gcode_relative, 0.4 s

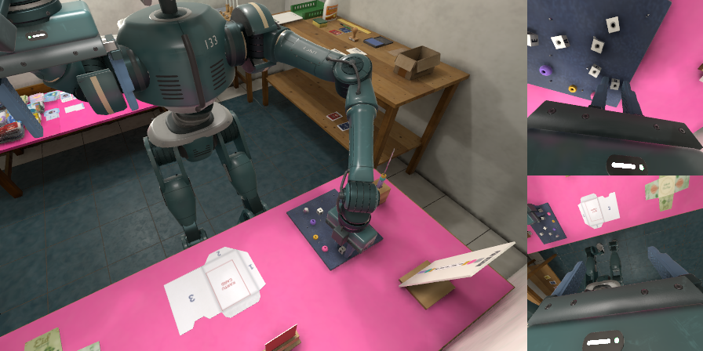R 416 -220 487, 0 0 -100, 0 -100 0, 110. L 578 186 26, 1 1 -100, 99 15 1, 24. Base. Camera 817 -159 702, -61 31 -73, 47 88 -3

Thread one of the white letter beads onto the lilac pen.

T2 G91 G1 X-0.7 Y-0.3 Z-0.1 A0.0 B0.0 C0.0 S9.8
